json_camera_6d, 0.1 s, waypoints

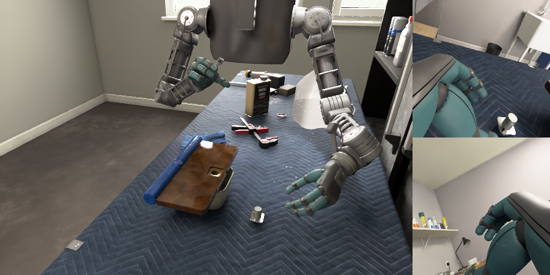R 34 -155 747, 55 46 -69, -60 -35 -72, 50, tips 15 15 124, 24 79 125, 6 80 125, -10 40 66. L 207 148 697, -79 48 39, 16 -45 88, 51, tips 14 -14 124, 24 -79 125, 6 -80 125, -10 -40 66. Camera 530, -1 -89 -46
{"right": {"position": [0.034, -0.155, 0.747], "rotation": [0.576, -0.813, -0.086, -0.604, -0.352, -0.715], "gripper": 0.050, "thumb": [0.015, 0.015, 0.124], "index": [0.024, 0.079, 0.125], "middle": [0.006, 0.080, 0.125], "ring": [-0.010, 0.040, 0.066]}, "left": {"position": [0.207, 0.148, 0.697], "rotation": [-0.597, -0.752, -0.278, 0.162, -0.453, 0.877], "gripper": 0.051, "thumb": [0.014, -0.014, 0.124], "index": [0.024, -0.079, 0.125], "middle": [0.006, -0.080, 0.125], "ring": [-0.010, -0.040, 0.066]}}

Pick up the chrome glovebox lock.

{"right": {"position": [0.033, -0.156, 0.747], "rotation": [0.575, -0.814, -0.088, -0.606, -0.351, -0.714], "gripper": 0.050, "thumb": [0.015, 0.014, 0.124], "index": [0.024, 0.079, 0.125], "middle": [0.006, 0.080, 0.125], "ring": [-0.010, 0.040, 0.066]}, "left": {"position": [0.205, 0.149, 0.697], "rotation": [-0.600, -0.751, -0.276, 0.160, -0.451, 0.878], "gripper": 0.048, "thumb": [0.015, -0.017, 0.124], "index": [0.024, -0.076, 0.125], "middle": [0.006, -0.077, 0.125], "ring": [-0.010, -0.041, 0.066]}}
